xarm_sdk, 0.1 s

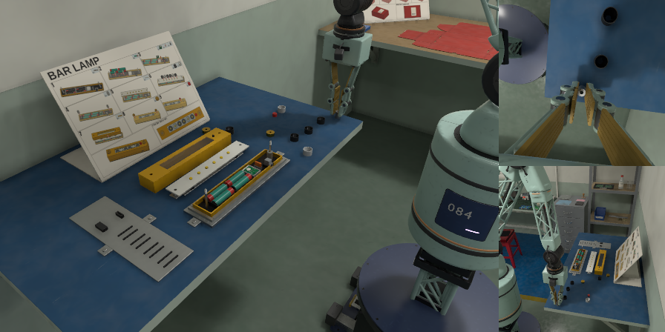R -48 -456 819, -1 0 -100, 0 -100 0, 14. Base. Camera 1061 3 1408, -66 -49 -58, -60 80 0
arm.set_servo_cartesian([-48.3, -455.6, 819.0, -179.8, 0.4, 0.0])
arm.set_gripper_position(67)
base.move(0.0, 0.0, 0.0)

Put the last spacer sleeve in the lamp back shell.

arm.set_servo_cartesian([-31.9, -455.9, 834.0, -179.8, 0.4, 0.0])
arm.set_gripper_position(37)
base.move(0.0, 0.1, 0.0)
